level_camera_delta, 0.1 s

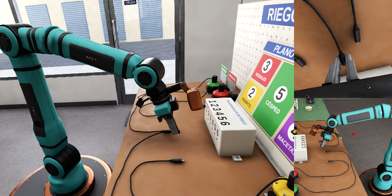R 70 382 575, 34 94 -5, 16 0 99, 12. Camera 425, -3 40 92, 100 8 0

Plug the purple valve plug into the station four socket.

R558492498500491500488
